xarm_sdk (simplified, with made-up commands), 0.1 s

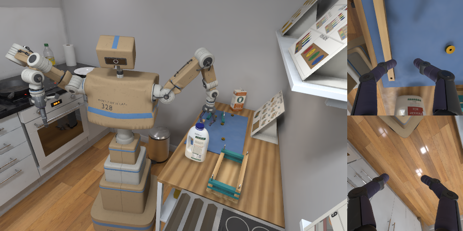R 294 -312 257, 0 0 -100, 80 61 0, 62, tips 0 -40 146, 0 39 147. L -104 560 104, 0 0 -100, 31 95 0, 33, tips 0 25 146, 0 -24 147. Base. Camera 1109 377 837, -87 -4 -50, -9 99 7
right.set_servo_cartesian([293.9, -311.7, 256.8, 179.9, 0.3, 127.3])
right.set_gripper_position(418)
right.move_thumb(0.0, -39.6, 146.3)
right.move_index(0.0, 39.0, 146.8)
left.set_servo_cartesian([-104.1, 559.8, 104.4, 180.0, -0.1, 162.0])
left.set_gripper_position(220)
left.move_thumb(0.0, 24.8, 145.9)
left.move_index(0.0, -24.5, 146.7)
base.move(0.0, 0.0, 0.0)

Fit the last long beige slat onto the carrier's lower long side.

right.set_servo_cartesian([293.7, -311.6, 256.9, 179.8, 0.3, 127.3])
right.move_thumb(0.0, -39.5, 146.3)
right.move_index(0.0, 38.7, 146.7)
left.set_servo_cartesian([-141.3, 526.5, 98.3, 180.2, -0.3, 162.0])
left.set_gripper_position(221)
left.move_thumb(0.0, 25.4, 145.8)
left.move_index(0.0, -25.3, 146.7)
base.move(0.0, -0.2, 0.0)
